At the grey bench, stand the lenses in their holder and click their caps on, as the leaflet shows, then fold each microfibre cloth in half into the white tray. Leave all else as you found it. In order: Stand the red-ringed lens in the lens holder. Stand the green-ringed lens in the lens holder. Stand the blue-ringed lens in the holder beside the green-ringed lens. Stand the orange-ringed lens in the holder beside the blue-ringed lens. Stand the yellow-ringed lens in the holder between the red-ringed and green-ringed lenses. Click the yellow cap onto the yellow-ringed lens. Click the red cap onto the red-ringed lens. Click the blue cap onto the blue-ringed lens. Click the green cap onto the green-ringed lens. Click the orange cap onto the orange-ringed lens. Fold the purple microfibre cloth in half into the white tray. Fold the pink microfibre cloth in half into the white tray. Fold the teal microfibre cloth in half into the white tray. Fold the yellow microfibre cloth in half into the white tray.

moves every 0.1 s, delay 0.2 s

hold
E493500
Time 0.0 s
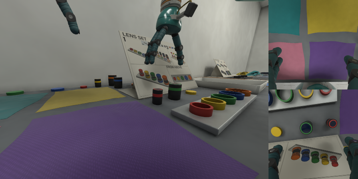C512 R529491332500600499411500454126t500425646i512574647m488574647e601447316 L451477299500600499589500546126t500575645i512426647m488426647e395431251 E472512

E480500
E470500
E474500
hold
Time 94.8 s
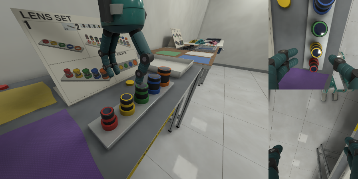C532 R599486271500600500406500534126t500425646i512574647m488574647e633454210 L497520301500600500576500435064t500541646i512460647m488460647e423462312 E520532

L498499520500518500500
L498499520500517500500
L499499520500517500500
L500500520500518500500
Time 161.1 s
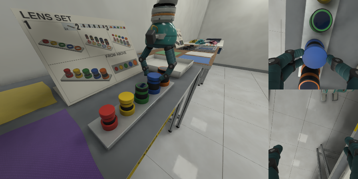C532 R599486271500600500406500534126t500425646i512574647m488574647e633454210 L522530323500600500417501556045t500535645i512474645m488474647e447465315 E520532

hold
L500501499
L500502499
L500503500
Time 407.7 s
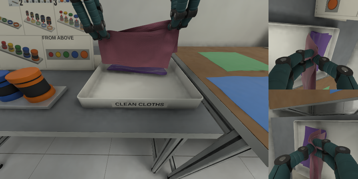C540 R527503325513590542507542409000t500494644i512507646m488506645e593457292 L478512324513590542493459591000t500507644i512494645m488496646e397467285 E500540

R501506497500500496500e495497502 L502513497500500496500
R501505498500500496500e495494502 L502511498500500496500
R501503499 L501507499
hold
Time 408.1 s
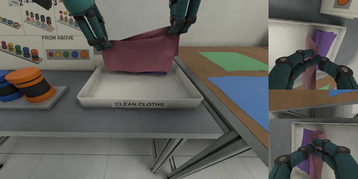C540 R528506324519589542509541409000t500494644i512507646m488506645e591456293 L479517323518589542490459591000t500507644i512494645m488496646e395471282 E500540

hold
hold
hold
hold
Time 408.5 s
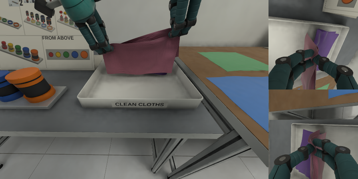C540 R528506324519588542510541409000t500494644i512507646m488506645e591456293 L479519323520589542490459591000t500507644i512494645m488496646e395472282 E500540

hold
hold
hold
hold
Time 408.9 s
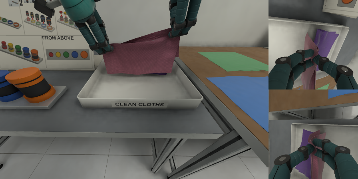C540 R528506324519588542510541409000t500494644i512507646m488506645e591456293 L479519323520589542490459591000t500507644i512494645m488496646e395472282 E500540

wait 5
R500503498 L500503500500501501500
R500506497500501501500 L500506499
R500507497 L500506499500502501500
R500506497500501501500 L500505499500502501500
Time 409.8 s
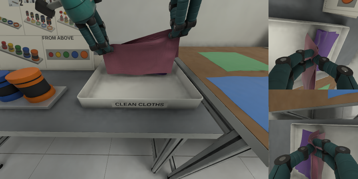C540 R528508323519589542509541409000t500494644i512507646m488506645e591457293 L479520323519589542491459591000t500507644i512494645m488496646e395472282 E500540

R500506496500502501500 L500504499500502502500
R500506495500502501500 L500504498500502502500
R500505495500502502500 L500502498501502501500
R500505495500502502500 L500502498500502501500
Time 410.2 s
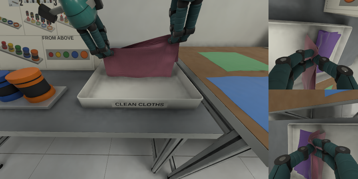C540 R528510322519589542507541409000t500494644i512507646m488506645e592458293 L479522322519589541494459591000t500507644i512494645m488496646e395473282 E500540

R501505495500502502500 L499502499500502502500
R500505495500502502500 L500501499500503502500
R500504495500503502500 L500501499500502502500
R500505495 L500501499500501502500
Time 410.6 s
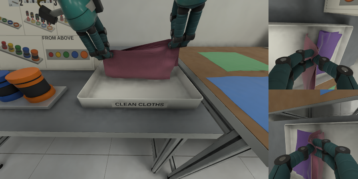C540 R528513319518589541502542409000t500494644i512507646m488506645e593460292 L479523321518589541499458591000t500507644i512494645m488496646e395473282 E500540

R501505497500501502500 L500501499500501502500
R501505499 L500501499500500502500
R501504500500500503500 L500501500500499503500
R500505500500499503500 L500500500500499503500
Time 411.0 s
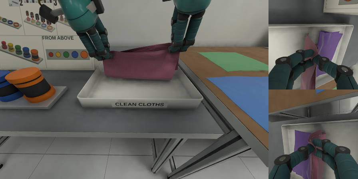C540 R528514318516590541499542409000t500494644i512507646m488506645e593461292 L479523321516590541501458591000t500507644i512494645m488496646e396473283 E500540

R501505501500499503500 L500500500501499503500
R501505501500499503500 L500500501501499502500
R501504502501499503500 L500500501500499502500
R501504502501499502500 L500500501500499503500
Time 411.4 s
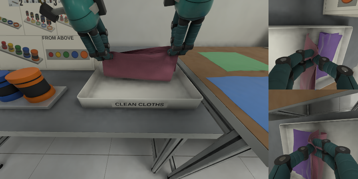C540 R529517318512590541498542409000t500494644i512507646m488506645e596463291 L479523321512590542502458591000t500507644i512494645m488496646e398473284 E500540

R501505502500499502500 L500500500500499503500
R500505503500499503500 L500500501500499502500
R500504503500499503500 L500500501500499502500
R501503503500499502500 L500500500500499502500
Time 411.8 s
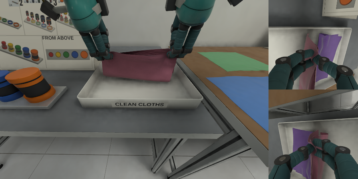C540 R529519319507590542498542409000t500494644i512507646m488506645e599465289 L479523321507591542502458591000t500507644i512494645m488496646e400472286 E500540

R501503503500499502500 L500500500500499502500
R500504503500498502500 L500500501500498502500
R501504503500498502500 L500500501500498502500
R501503503500499502500 L500500501500499502500
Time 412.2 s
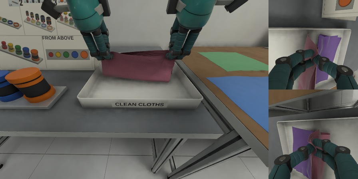C540 R529520320504591542498542409000t500494644i512507646m488506645e600465288 L479523322504591542502458591000t500507644i512494645m488496646e402472287 E500540

R500503503500499502500 L500500501500499502500
R500503503500499502500 L500500501500499502500
R500502502
hold
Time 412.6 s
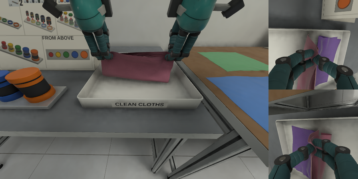C540 R529522322501591542499542409000t500494644i512507646m488506645e602466287 L479523322501591542501458591000t500507644i512494645m488496646e404472288 E500540

R500500500 L500500500
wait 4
R500499500
hold
hold
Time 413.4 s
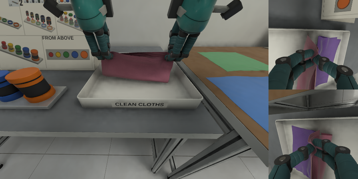C540 R529522322500591542499542409000t500494644i512507646m488506645e603467287 L479523322500591542501458591000t500507644i512494645m488496646e404472288 E500540

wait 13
R498501500500499500500 L498501500
R496502499 L496502499500499500500
R495503498 L495502498
R496503498 L496502498e496497498
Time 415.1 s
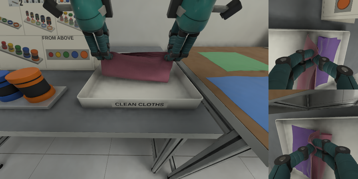C540 R528522322500591542500542409000t500494644i512507646m488506645e602467287 L478524322500591542501458591000t500507644i512494645m488496646e404472288 E500540

R498503498 L497503497
R499504497 L498504497
R499504496 L499505497
R499503496 L499504496
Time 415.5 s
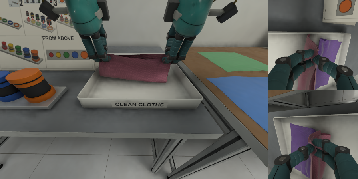C540 R527524321500591542500542409000t500494644i512507646m488506645e601468287 L477525321500591542501458591000t500507644i512494645m488496646e403471287 E500540

R499504496 L499504495
R500505496 L500504496
R500504495 L500504496
R500504495 L500504495
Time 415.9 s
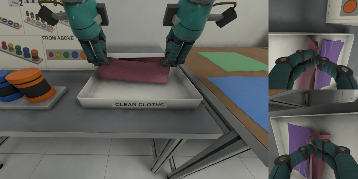C540 R526526319500591542500542409000t500494644i512507646m488506645e601469287 L476527319500591542500458591000t500507644i512494645m488496646e402473286 E500540

R500504495 L500504495
R500504495 L500505495
R500504496 L500505495
R500505496 L500505496
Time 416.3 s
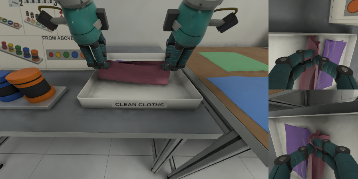C540 R526527317500591542499542409000t500494644i512507646m488506645e601470287 L476528317500591542500458591000t500507644i512494645m488496646e402474286 E500540

R500505495 L500505496
R500504495 L500505496
R500504496 L500504496
R500505496 L500504496
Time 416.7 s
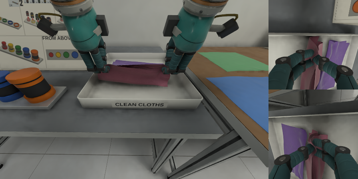C540 R526529315500591542500542409000t500494644i512507646m488506645e601472287 L476531315500591542501458591000t500507644i512494645m488496646e402475286 E500540

R500505496 L500505496
R500504496 L500505496
L500503497
hold
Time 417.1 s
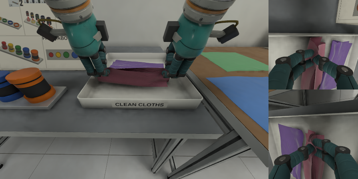C540 R526532313500591542500542409000t500494644i512507646m488506645e601473286 L476533313500591542500458591000t500507644i512494645m488496646e402477285 E500540

R500500500
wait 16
R500502498500499500500 L500502498500499499500
R501503497 L500503495
R501504497499499500500 L501503494500499500500
R501504496499498500500 L501503495
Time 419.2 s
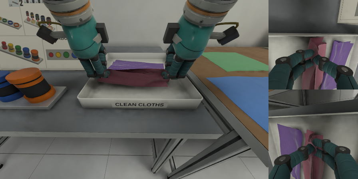C540 R526532313500591542500542409000t500494644i512507646m488506645e601474286 L476533313500591542500458591000t500507644i512494645m488496646e402478285 E500540

R501504496 L501504495499499500500
R501504497499499500500 L501504495499498500500
R500504497499499500500 L500504495
R500504497499498500500 L500504495499499500500
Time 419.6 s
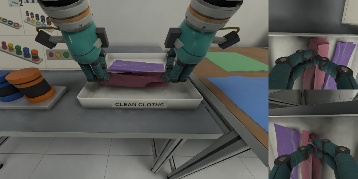C540 R527534311499591541502541409000t500494644i512507646m488506645e602474286 L477535310499591541498459591000t500507644i512494645m488496646e402479285 E500540

R500503497 L501503495499498500500
R501503497499499500500 L501503495
R501503497 L501503495499499500500
R501503498499499500500 L501503496
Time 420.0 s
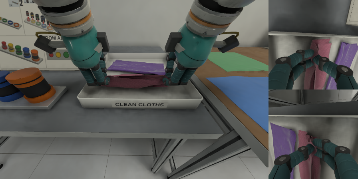C540 R527535310498592540504540408000t500494644i512507646m488506645e603475285 L477536308498592540496460591000t500507644i512494645m488496646e403481285 E500540

R501503498499499500500 L501503496499499500500
R501503497499499500500 L500503496498499500500
R500503497499499500500 L500503496
R500503498 L500503496499499500500
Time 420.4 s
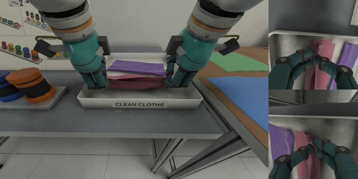C540 R527537309497592539505539408000t500494644i512507646m488506645e603476285 L477538306498592539495461592000t500507644i512494645m488496646e404482285 E500540

R500502499499500500500
hold
R500500500
hold
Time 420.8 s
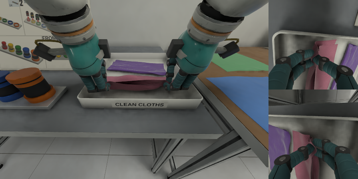C540 R527538308497593537506537407000t500494644i512507646m488506645e603476284 L477539304498593537494463593000t500507644i512494645m488496646e404483285 E500540

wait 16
R500500500499500500500t500505497i500495497m500498498 L500500500499500500500t500495497i500503498m500505497
Rt500493500i500505499m500507500 Lt500506500i500493500m500493499
R500499500499500500500t500485502i500513501m500513502 L500499500499500500500t500513502i500487502m500485501
R500499500499500500500t500484502i500514501m500514502 L500499500498500500500t500515502i500486502m500483501
R500499500499500500500 Lt500510501i500491501m500488501
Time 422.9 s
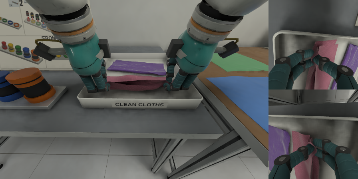C540 R527538308497593536506536407000t500493643i512507646m488508645e603476284 L477539304498593536494463593000t500508643i512493645m488495645e404483285 E500540

R500500500498500500500t500496500i500504500m500504500 L500500500499500500500m500495500
Rt500499500m500501500 L500500500499500500500t500501500
R500500499499500500500 L500499500499500500500
R500499499499500500500 L500499500499500500500
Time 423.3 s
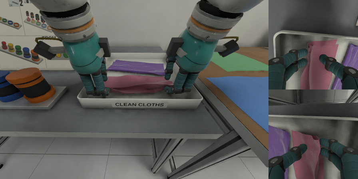C540 R527538308497594534506534406025t500478645i512520647m488521647e603475285 L477539304497594534494465594025t500522645i512480646m488479646e404483285 E500540

R500499500499500500500 L500500500498500500500
R500500500499500500500
R500500500498500500500 L500499499499500500500
L500499499499500500500
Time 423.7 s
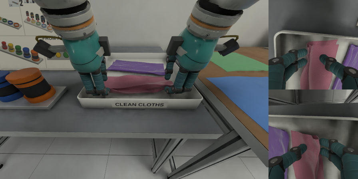C540 R527538308497594533506533406025t500478645i512520647m488520646e603475285 L477539304497595532494468594025t500522645i512480646m488479646e404482285 E500540

R501500500499500500500 L500500500499500500500
R501500499499500499500 L500500500499500500500
R500499499499500499500 L501499500498500500500
R500499500499500500500
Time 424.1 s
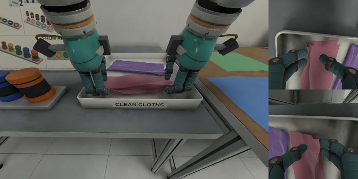C540 R527538307497595531506531405025t500478645i512520647m488520646e603475285 L477538304497595531494469595025t500522645i512480646m488479646e404482285 E500540

R500500500498500500500 L500500500499500500500e499496502
L500500499
R500499500499500500500 L500499499499501500500
R500498500499500500500 L500499500498501500500
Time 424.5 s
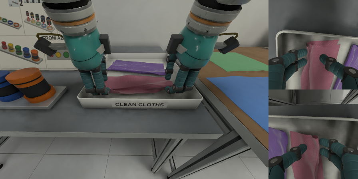C540 R528537307498596529506529404025t500478645i512520647m488520646e603474285 L478538304497596529494471595025t500522645i512480646m488479646e404481286 E500540

R500499499498500500500 L500500500498500500500
R500500499498500500500 L500500500498500500500
R500500500498500500500 L500499499498500499500
R500499500498500500500 L500499500498500499500
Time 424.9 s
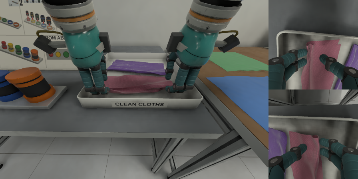C540 R528537307498596527506527404025t500478645i512520647m488520646e603474285 L478538304498596527494473596025t500522645i512480646m488479646e404480286 E500540

R500499499498501500500 L500499500498500500500
R500500499498501500500 L500499499498500500500
R500500500498500500500 L500499499498500500500
R500499499498500500500 L499500500498500500500
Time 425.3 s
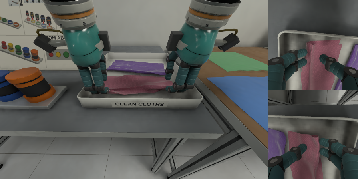C540 R528536306498597523505523403025t500478645i512520647m488520646e603474285 L478537303498597523494477597025t500522645i512480646m488479646e404480286 E500540

R500499499498500500500 L500500500498500500500
R500499499498500500500 L500499499498500500500
R500499499498500500500 L500499499498501500500
R500500499498500499500 L500499500498501500500
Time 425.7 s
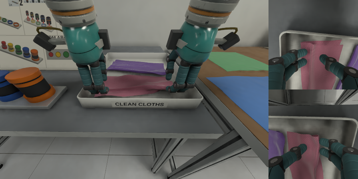C540 R528536306498598520506520402025t500478645i512520647m488520646e603473286 L478537303499598520494480598025t500522645i512480646m488479646e404480286 E500540

R500500500498500499500 L500499500497500500500
R500499500498501500500
R500499499498501500500 L501499499498500500500
R500499499498500500500 L501499499498500500500
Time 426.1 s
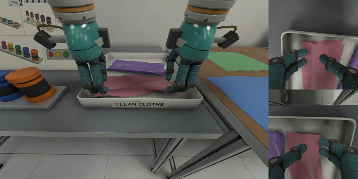C540 R528536306499598518506518402025t500478645i512520647m488520646e602473286 L478537303499598517495483598025t500522645i512480646m488479646e404479286 E500540

R500499499498500500500 L500499500498500500500
R500499499498500500500 L499499500498500500500
R500499500498500500500 L500499500498500500500
R500499500497500500500 L500499500498501500500
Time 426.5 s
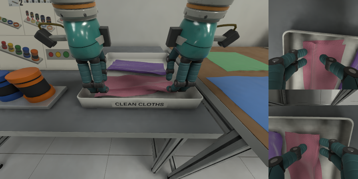C540 R528535305499599515505515401025t500478645i512520647m488520646e602473286 L478536302499599514495486599025t500522645i512480646m488479646e404479286 E500540

R500499499 L500499499498501500500
R500498499498500500500 L500499499497500499500
R500497499497501499500 L500497499497500499500
R500496499497501499500 L500495499497500500500
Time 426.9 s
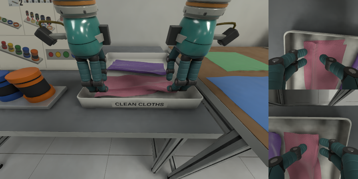C540 R528535305499599511505511401025t500478645i512520647m488521646e602472286 L478536302499599511496489599025t500522645i512480646m488479646e404479286 E500540

R500495498497500500500 L500495499497500500500
R501495498497500500500 L500495499497501500500
R500495498496501500500 L499495500497501500500
R500495499496501500500 L500495499496500500500
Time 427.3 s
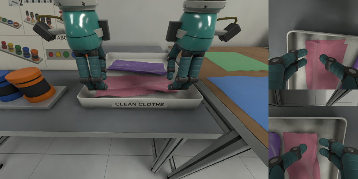C540 R528533304499600507504507400025t500478645i512520647m488520646e601471287 L478534302500600507496493600025t500522645i512480646m488479646e404478286 E500540

R500495499497500499500 L500495499496500500500
R500495499498500499500 L500495499497501499500
R500497499498500500500 L500497500
R500499500
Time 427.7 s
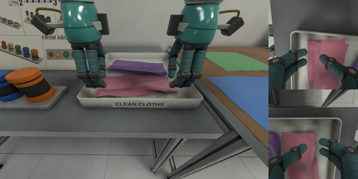C540 R528531303500600501504501400025t500478645i512520647m488520646e601470287 L478532301500600501496499600025t500522645i512480646m488479646e404477287 E500540

hold
hold
R499494502t500496500i500505500m500505500 L499494502t500505500i500495500m500495500
R498487504500501500500t500487500i500513500m500513500 L498487505t500513500i500486500m500487500
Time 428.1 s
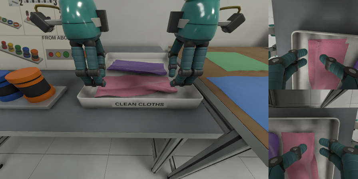C540 R528530303500600500504500400025t500478645i512520647m488520646e601470287 L478531301501600500497500600025t500522645i512480646m488479646e404477287 E500540

R497481507t500486500i500515500m500515500 L497481508t500515500i500485500m500485500
R497476509t500489500 L496476510m500489500
R496470511501501500500 L496470512500501501500t500505500
R496468512 L496467514
